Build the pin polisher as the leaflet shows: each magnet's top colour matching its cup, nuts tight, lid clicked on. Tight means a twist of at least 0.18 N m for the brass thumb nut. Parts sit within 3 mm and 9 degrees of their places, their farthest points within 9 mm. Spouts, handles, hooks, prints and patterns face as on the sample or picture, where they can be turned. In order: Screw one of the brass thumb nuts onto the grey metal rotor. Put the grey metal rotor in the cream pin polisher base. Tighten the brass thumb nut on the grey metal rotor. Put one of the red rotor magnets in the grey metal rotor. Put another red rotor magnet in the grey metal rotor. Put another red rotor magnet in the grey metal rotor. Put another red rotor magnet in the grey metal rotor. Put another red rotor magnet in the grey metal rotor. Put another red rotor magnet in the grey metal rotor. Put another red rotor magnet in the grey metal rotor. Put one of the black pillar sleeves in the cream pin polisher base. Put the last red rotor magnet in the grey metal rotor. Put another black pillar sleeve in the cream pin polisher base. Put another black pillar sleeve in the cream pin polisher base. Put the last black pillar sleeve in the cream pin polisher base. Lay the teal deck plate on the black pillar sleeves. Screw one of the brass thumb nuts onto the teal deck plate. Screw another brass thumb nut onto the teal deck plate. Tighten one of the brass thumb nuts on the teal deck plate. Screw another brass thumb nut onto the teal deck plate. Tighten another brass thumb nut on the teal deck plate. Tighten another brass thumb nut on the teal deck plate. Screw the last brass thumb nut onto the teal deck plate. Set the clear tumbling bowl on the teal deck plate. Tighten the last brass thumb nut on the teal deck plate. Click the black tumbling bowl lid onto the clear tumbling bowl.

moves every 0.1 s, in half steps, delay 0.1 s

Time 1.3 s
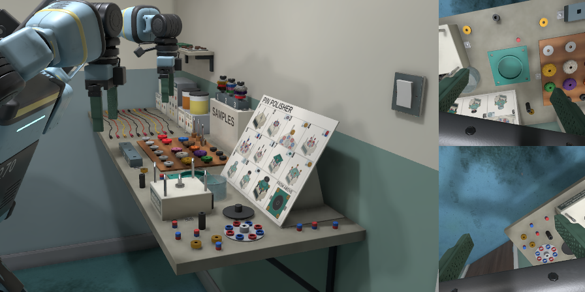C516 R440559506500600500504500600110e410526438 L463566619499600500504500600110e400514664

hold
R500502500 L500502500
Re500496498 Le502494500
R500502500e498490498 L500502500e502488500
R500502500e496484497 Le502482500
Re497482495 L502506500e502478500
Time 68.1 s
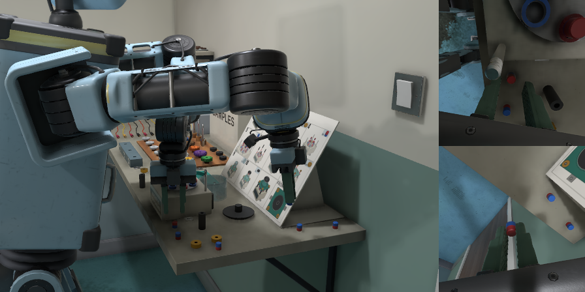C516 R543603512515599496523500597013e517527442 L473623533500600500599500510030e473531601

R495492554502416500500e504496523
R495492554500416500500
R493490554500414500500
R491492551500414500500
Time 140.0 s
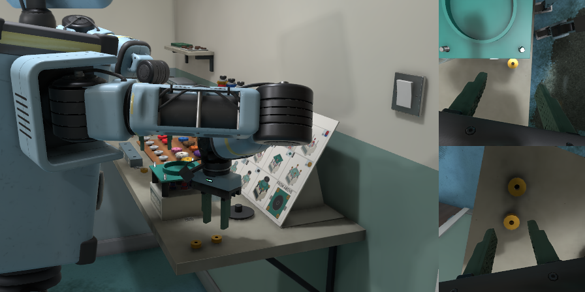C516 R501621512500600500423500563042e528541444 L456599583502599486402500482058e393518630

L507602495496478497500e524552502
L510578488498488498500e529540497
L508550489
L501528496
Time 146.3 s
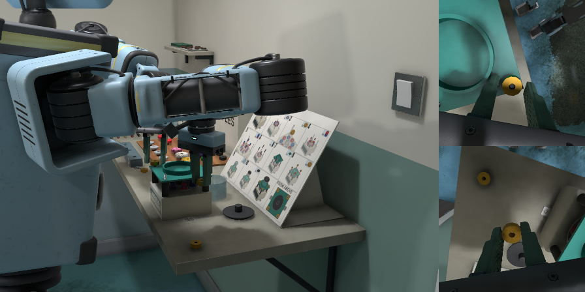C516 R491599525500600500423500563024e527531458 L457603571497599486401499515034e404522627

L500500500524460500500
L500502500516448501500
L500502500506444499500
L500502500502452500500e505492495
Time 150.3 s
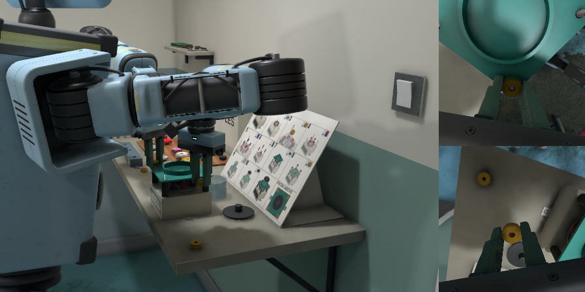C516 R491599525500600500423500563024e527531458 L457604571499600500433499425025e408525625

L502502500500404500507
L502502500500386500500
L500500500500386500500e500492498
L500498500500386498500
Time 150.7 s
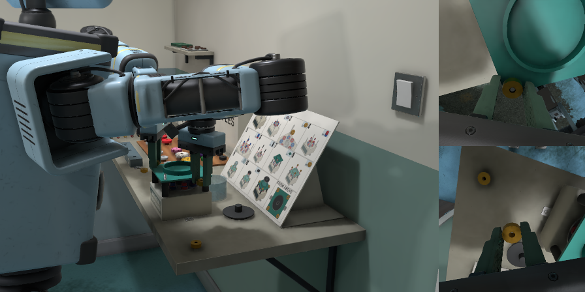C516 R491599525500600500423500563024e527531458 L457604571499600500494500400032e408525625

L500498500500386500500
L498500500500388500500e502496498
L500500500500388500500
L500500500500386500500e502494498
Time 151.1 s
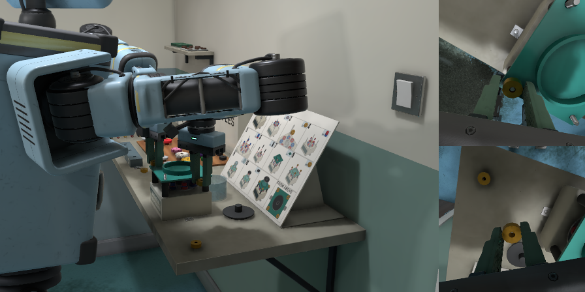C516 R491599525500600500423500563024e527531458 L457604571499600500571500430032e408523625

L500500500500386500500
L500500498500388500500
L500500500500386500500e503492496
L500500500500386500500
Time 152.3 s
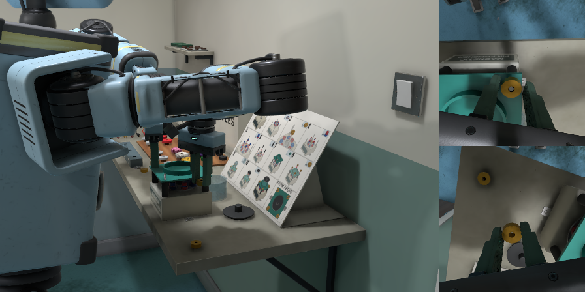C516 R491599525500600500423500563024e527531458 L457604571499600500479500598032e409520624

L500500500500386500500
L500500500500388500500
L500500500500388500500e501492496
L500500500500386500500
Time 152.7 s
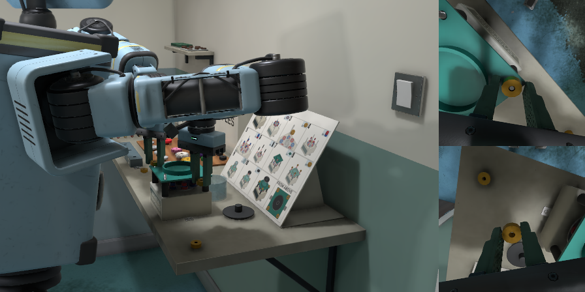C516 R491599525500600500423500563024e527531458 L457604571499600500412499548032e409519623

L500500500500386500500
L500502500500388500500e503492496
L500500500500422500500
L500498500500466500500
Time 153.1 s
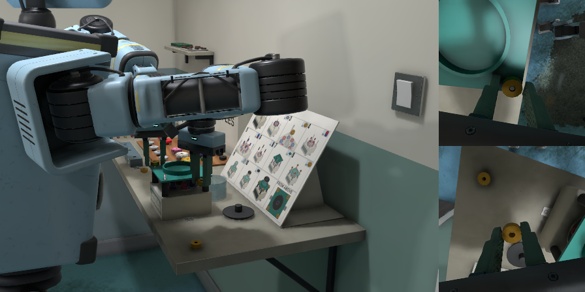C516 R491599525500600500423500563024e527531458 L457604571499600500405499469032e410517623

L500500500
hold
L500500500500502500486
L500500500500534500500
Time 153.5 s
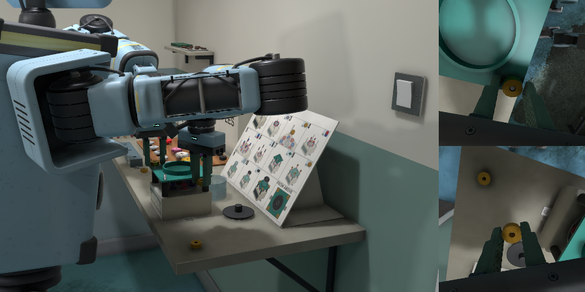C516 R491599525500600500423500563024e527531458 L457604571499600500408499462032e410517622

L500500500500580500500
L500500500500608498500e500504502
L500500500500614498500
L500500500500614500500
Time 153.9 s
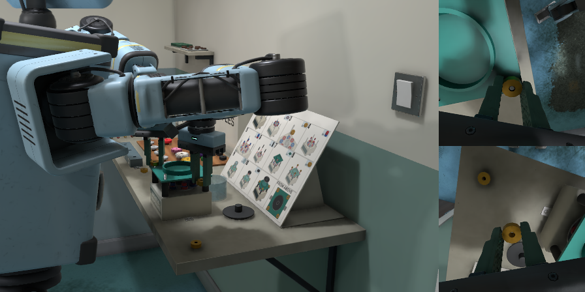C516 R491599525500600500423500563024e527531458 L457604571499600500402499521024e409518623

L500500500500612500500e498506502
L500500500500612500500
L500500500500614500500e498504502
L500500500500614500500
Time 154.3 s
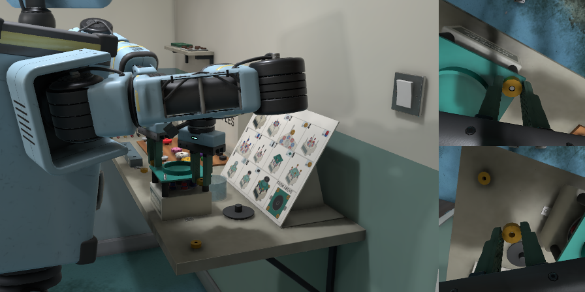C516 R491599525500600500423500563024e527531458 L457604571499600500451500587024e409519623

L500500500500614500500e499504504
L500500502500614500500
L500500502500614500500e498504502
L500500502500612500500
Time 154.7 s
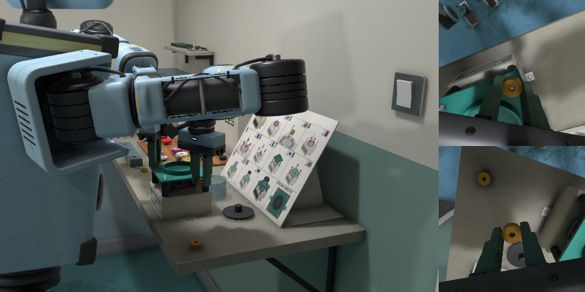C516 R491599525500600500423500563024e527531458 L457604571499600500534500594024e409521624

L500500502500612500500
L500500502500614500500e500504502
L500500502500614500500
L500500502500614500500e500502500
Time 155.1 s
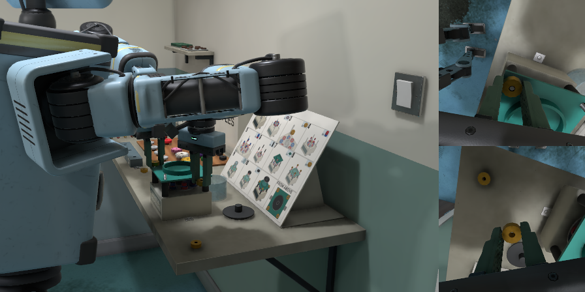C516 R491599525500600500423500563024e527531458 L457604570499600500593501536024e409522624

L500500502500614500500
L500502502500612500500
L500502502500612500500e500502500
L502502502500614500500
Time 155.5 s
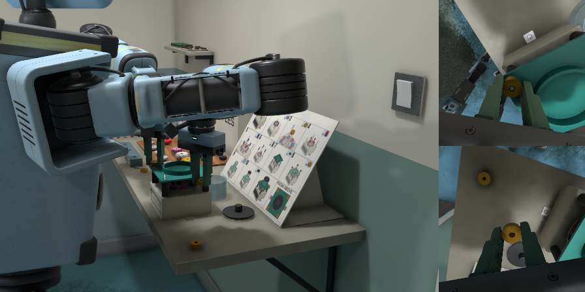C516 R491599525500600500423500563024e527531458 L457604570499600500589500454024e409523625

L502502502500614500500
L502502502500614500500e500502500
L502502502500614500500
L502502502500614500500
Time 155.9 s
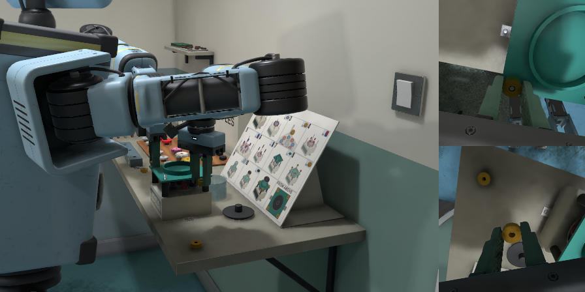C516 R491599525500600500423500563024e527531458 L457604570499600500523500403024e408524625

L502502502500612500500e502502500
L502502502500612500500
L502502502500592500500
L502502500500548500500
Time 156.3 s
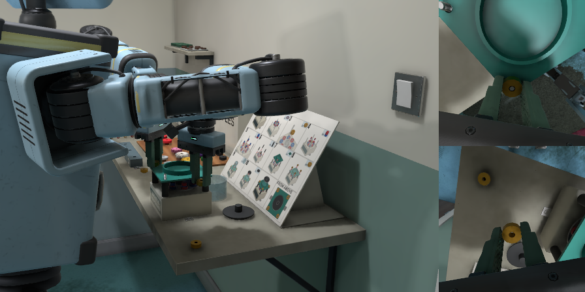C516 R491599525500600500423500563024e527531458 L457604571499600500443499418024e408524625

hold
hold
L502500500500452500510e500494498
L502500500500404500508
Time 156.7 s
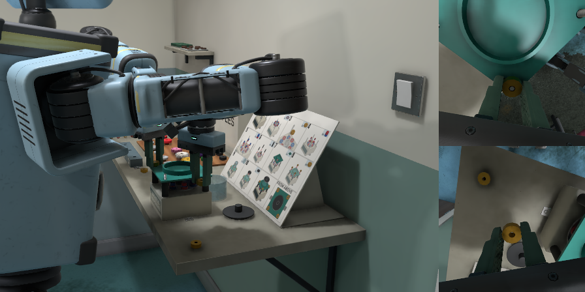C516 R491599525500600500423500563024e527531458 L457604571499600500437499423025e408525625

L500502500500388500500
L498502500500388500500e502496498
L500500500500386500500
L500498500500386500500
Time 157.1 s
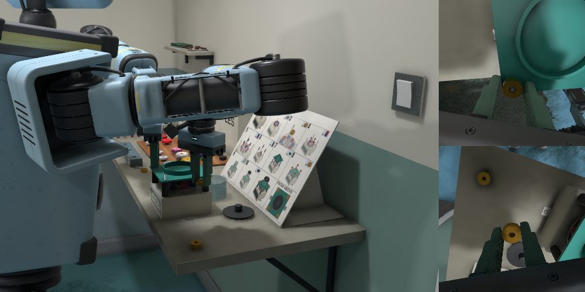C516 R491599525500600500423500563024e527531458 L457604571499600500515500401032e408524625

L500500500500386500500e503492496
L500500500502386500500
L500500500500388500500
L500500500500388500500e500496498
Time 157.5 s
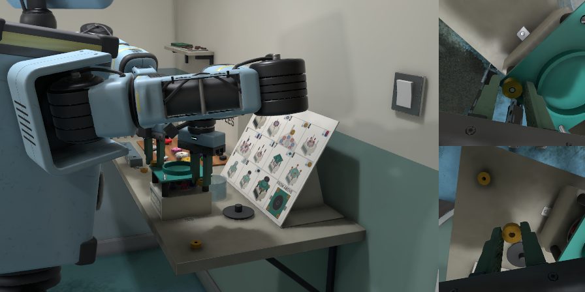C516 R491599525500600500423500563024e527531458 L457604571499600500585501447032e409523625

L500500500500386500500
L500500500500386500500
L500502500500386500500e500496498
L500500500500386500500
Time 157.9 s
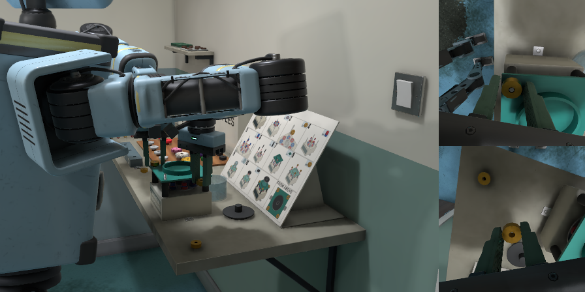C516 R491599525500600500423500563024e527531458 L457604571499600500596501529032e409523625

L500498500500388500500e503490496
L500500500500388500500
L500500500500386500500
L500498500500386500500e500494498
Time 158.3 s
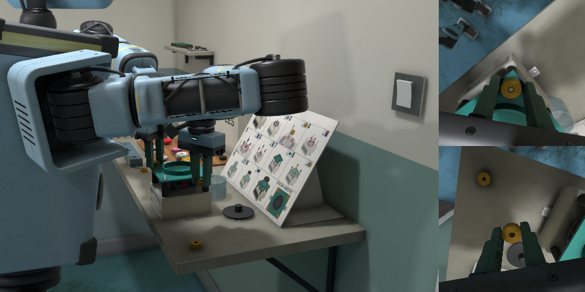C516 R491599525500600500423500563024e527531458 L457604571499600500542500591032e409521624

L500500500500386500500
L500500500500386500500e501492496
L500502500500386500500
L500500500500388500500e500492498
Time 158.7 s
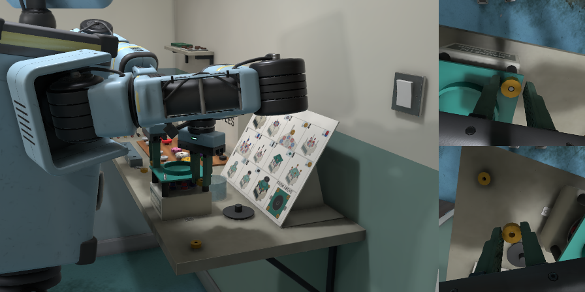C516 R491599525500600500423500563024e527531458 L457604571499600500458499591032e409520624

L500502500500388500500
L500498500500386500500e500492498
L500498498500386500500
L500500498500388500500
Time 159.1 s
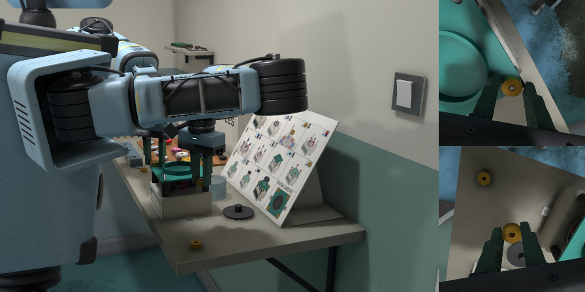C516 R491599525500600500423500563024e527531458 L457604571499600500404499528032e410519623

L500502500500388498500e501492496
L500500502500420498500
L500500500500466500500
hold
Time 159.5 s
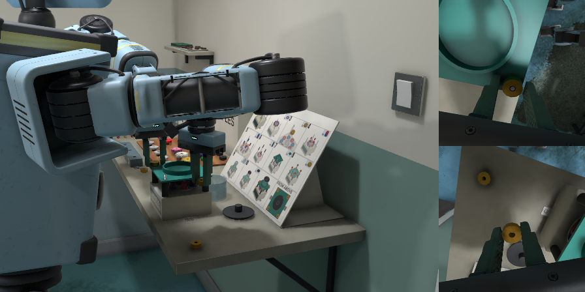C516 R491599525500600500423500563024e527531458 L457604571499600500407499463032e410517623

L500500500
L500498500500502500486
L500498500500534500500
L500500500500580500500
L500500502500606500500e500504502
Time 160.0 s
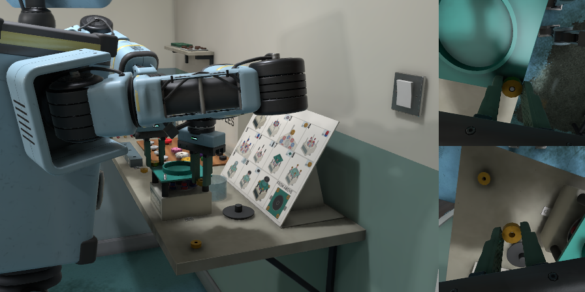C516 R491599525500600500423500563024e527531458 L457604571499600500404499471024e410518623

L500500502500612500500
L500500502500614500500
L500500502500614500500e500504502
L500500500500614500500
